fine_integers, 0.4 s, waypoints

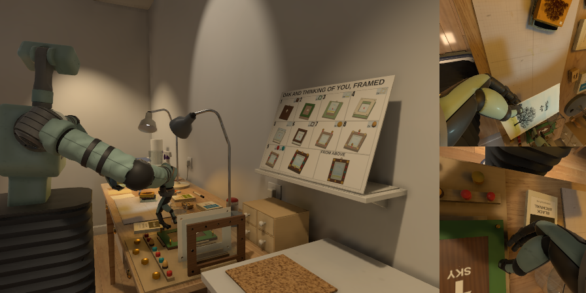R 461 -111 41, 41 -41 -81, -57 58 -58, 26, tips 12 20 104, 18 59 105, 4 59 105. L 322 247 143, 66 -75 -8, 5 -6 100, 0, tips 12 -34 104, 17 -43 105, 3 -43 105. Base. Camera 198 -1168 445, 41 91 -9, 91 -41 -1
46110,-11099,4092,-10607,25789,-8270,2583,1250,2027,10439,1789,5867,10518,356,5874,10494,32207,24715,14254,15745,5939,5488,0,1240,-3433,10413,1722,-4342,10515,325,-4275,10525,0,0,0

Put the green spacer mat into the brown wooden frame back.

46268,-10365,4047,-10610,25814,-8196,2592,1253,2041,10390,1784,5841,10504,359,5868,10489,32208,24741,14250,15735,5939,5483,0,1310,-4422,10020,1667,-3816,10276,355,-3941,10371,-1,7,-1
